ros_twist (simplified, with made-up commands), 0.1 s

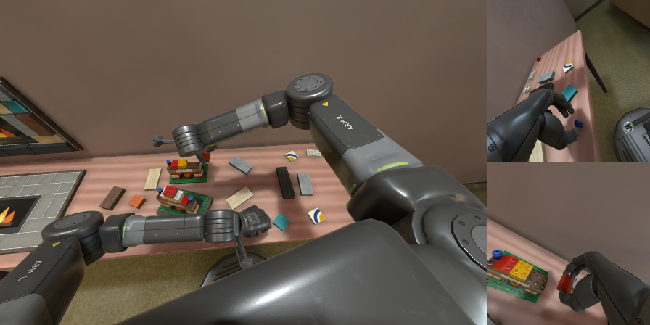R 495 -26 138, -1 1 -100, 92 -40 -1, 26, tips 15 26 124, 24 67 125, 6 67 125, -10 43 56, -22 41 51. L 193 -120 50, 0 0 -100, -14 99 0, 29, tips 15 -25 124, 23 -69 125, 6 -69 125, -10 -40 66, -22 -39 60. Base. Head -20 54. Camera 62 -25 663, 55 -20 -81, -34 -94 0

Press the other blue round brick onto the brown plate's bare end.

right_twist: {linear: {x: 0.031, y: 0.147, z: -0.035}, angular: {x: 0.06, y: 0.03, z: 0.27}}
right_gripper: {position: 0.012}
right_thumb: {thumb_x: 0.000, thumb_y: 0.000, thumb_z: 0.000}
right_index: {index_x: 0.000, index_y: 0.000, index_z: 0.000}
right_middle: {middle_x: 0.000, middle_y: 0.000, middle_z: 0.000}
right_ring: {ring_x: 0.000, ring_y: 0.000, ring_z: 0.000}
right_little: {little_x: 0.000, little_y: 0.000, little_z: 0.000}
left_twist: {linear: {x: 0.000, y: 0.003, z: 0.001}, angular: {x: 0.00, y: 0.00, z: 0.00}}
left_gripper: {position: 0.028}
left_thumb: {thumb_x: 0.000, thumb_y: 0.000, thumb_z: 0.000}
left_index: {index_x: 0.000, index_y: 0.000, index_z: 0.000}
left_middle: {middle_x: 0.000, middle_y: 0.000, middle_z: 0.000}
left_ring: {ring_x: 0.000, ring_y: 0.000, ring_z: 0.000}
left_little: {little_x: 0.000, little_y: 0.000, little_z: 0.000}
cmd_vel: {linear: {x: 0.000, y: 0.000}, angular: {z: 0.00}}
head: {pan: 0.00, tilt: 0.00}
